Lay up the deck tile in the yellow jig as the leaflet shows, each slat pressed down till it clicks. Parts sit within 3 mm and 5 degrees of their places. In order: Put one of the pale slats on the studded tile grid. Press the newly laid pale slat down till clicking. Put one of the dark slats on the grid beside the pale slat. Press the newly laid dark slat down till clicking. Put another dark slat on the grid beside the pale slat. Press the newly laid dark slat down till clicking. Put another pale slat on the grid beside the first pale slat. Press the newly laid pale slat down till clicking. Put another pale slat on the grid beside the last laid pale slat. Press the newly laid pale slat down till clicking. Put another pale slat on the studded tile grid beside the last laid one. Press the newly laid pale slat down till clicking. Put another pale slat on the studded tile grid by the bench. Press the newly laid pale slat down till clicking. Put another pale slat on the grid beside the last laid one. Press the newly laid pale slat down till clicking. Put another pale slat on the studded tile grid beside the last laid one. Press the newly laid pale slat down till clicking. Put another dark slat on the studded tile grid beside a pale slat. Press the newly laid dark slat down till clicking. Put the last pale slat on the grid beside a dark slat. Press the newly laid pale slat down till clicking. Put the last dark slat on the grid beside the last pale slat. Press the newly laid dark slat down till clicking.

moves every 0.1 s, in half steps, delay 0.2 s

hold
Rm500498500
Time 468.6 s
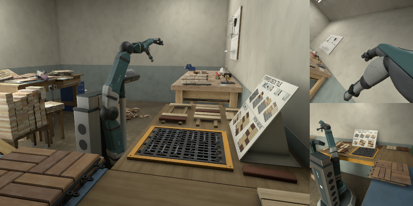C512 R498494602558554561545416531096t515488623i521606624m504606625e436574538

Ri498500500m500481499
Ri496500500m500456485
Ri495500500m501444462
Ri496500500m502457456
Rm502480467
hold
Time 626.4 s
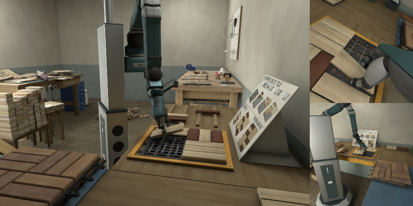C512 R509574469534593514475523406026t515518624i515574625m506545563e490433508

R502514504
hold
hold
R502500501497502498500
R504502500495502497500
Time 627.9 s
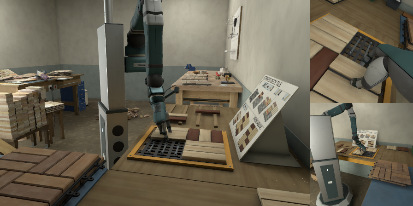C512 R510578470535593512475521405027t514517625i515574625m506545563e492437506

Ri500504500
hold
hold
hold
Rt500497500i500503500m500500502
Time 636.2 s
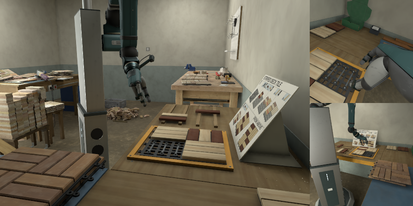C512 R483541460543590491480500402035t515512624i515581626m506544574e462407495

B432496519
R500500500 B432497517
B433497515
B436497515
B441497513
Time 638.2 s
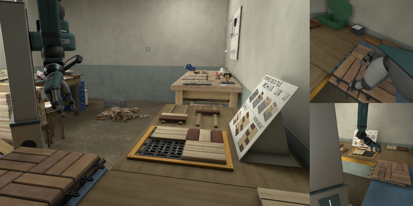C512 R423541424543590492482500402035t515512624i515581626m506544574e401407459

B500499440
B499499435
B499499431
B500499426
B500499423
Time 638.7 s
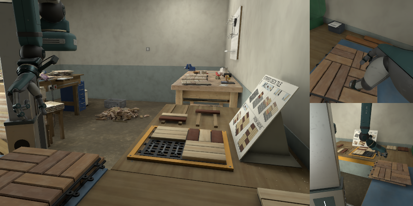C512 R398541413540590482460500409035t515512624i515581626m506544574e385407452

B499499421
B499499419
R497498501 B499498417
B499498417
R500500500 B499498418
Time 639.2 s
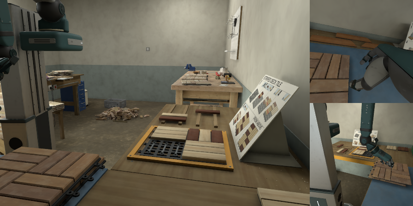C512 R363541407533590471434500425035t515512624i515581626m506544574e363407448

B499498419
B499498421
B499498423
B498498426
B498498430
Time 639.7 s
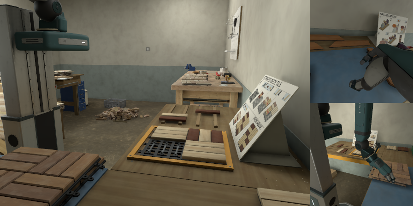C512 R328541412523590462414500449035t515512624i515581626m506544574e340407452

B499498433
B499498438
B499498445
B499498451
R500500500 B500498457
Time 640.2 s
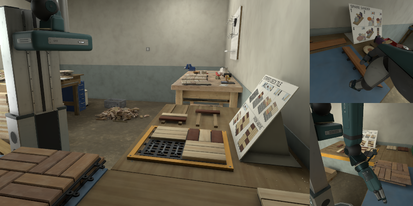C512 R302541424513590458404500471035t515512624i515581626m506544574e323407459

B500498464
B500498472
B499498479
B499498486
R502500501
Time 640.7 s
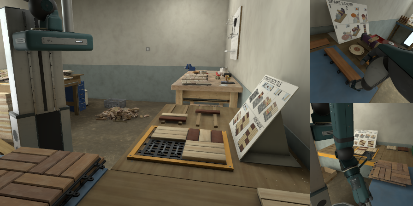C512 R290541433507590457401500483035t515512624i515581626m506544574e316407465

B505498503
B515498515
B527499532
R506500494 B537500551
B547501563
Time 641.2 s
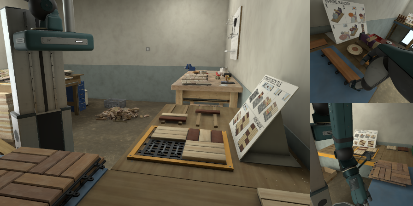C512 R295541429508590456401500483035t515512624i515581626m506544574e320407460

B555503570
B561504576
R503498499 B564505576
B566505576
B565506574
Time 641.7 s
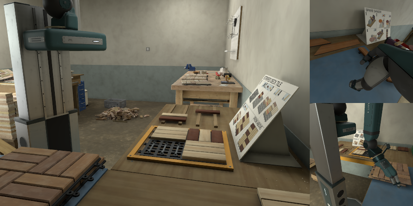C512 R341541397517590459408500462035t515512624i515581626m506544574e358407434

B562506570
B556505561
B549504550
B539504540
R497500501 B528503529
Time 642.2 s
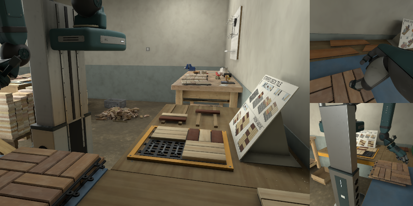C512 R396541375526590464419500441035t515512624i515581626m506544574e404407416

B516502514
R494500501
hold
hold
hold
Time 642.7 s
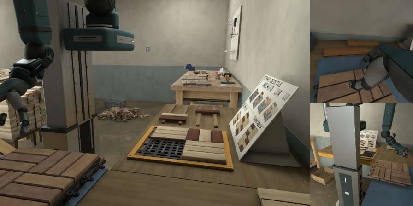C512 R409541372528590466423500437035t515512624i515581626m506544574e416407413

hold
hold
hold
R526502504501492503500 B500500500
R557504510501480506500
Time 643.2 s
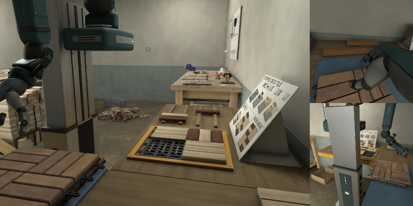C512 R409541372528590466423500437035t515512624i515581626m506544574e416407413

R582504516501472510500
R602506521502464513500
R618508526502456513500
R628510532500452514500
R631512539500450514500
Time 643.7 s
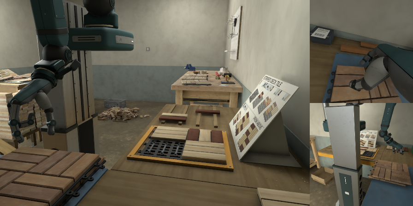C512 R432542377528593476444495417035t515512624i515581626m506544574e430408408

R631512543498448515500
R626514555496446514500
R624518562496446514500
R621520567496444514500
R617524573493444515500
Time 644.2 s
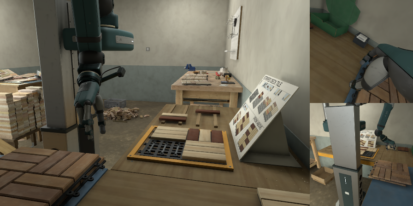C512 R465546390522597486491488401035t515512624i515581626m506544574e456414406

R614528578492442514500
R611528578492440514500
R607530582492440514500
R603530588490440513500
R600530590488440512500
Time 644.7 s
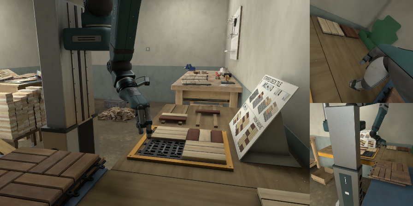C512 R494554410514598489546484413035t515512624i515581626m506544574e486423414

R593530593486440510500
R586526600485440509500
R580522606486440508500
R572518612486440508500
R564514617484440507500
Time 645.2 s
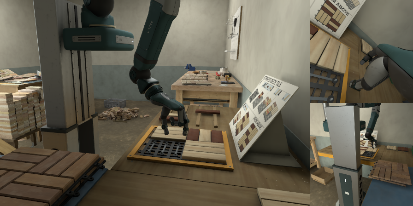C512 R518561434511598482587482454035t515512624i515581626m506544574e511432436

R563510619483440504500
R562508621483442504500
R562508623485442502500
R564508624486444500500
R564508624486446500500
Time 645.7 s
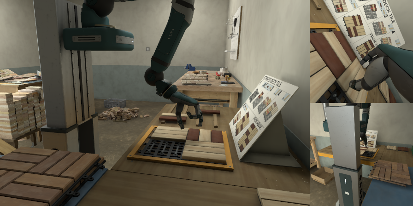C512 R535564464518595474598484509035t515512624i515581626m506544574e525433466

R562508623487450499500
R562506623488454497500
R561506625488456497500
R561506625488460497500
R560504624490462496500
